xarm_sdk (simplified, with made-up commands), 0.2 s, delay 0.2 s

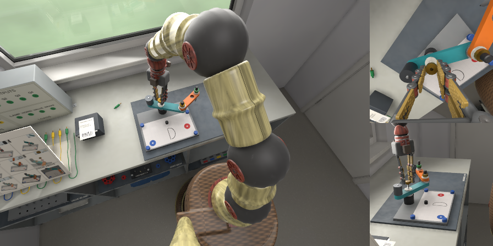R 549 262 146, -12 8 -99, -53 -85 0, 27. Camera 41 188 875, 44 -5 -90, -10 -99 0
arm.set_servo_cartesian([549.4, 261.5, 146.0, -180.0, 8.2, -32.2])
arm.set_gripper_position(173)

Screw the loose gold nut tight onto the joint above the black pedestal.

arm.set_servo_cartesian([546.6, 264.2, 142.3, -180.2, 3.5, -32.3])
arm.set_gripper_position(110)
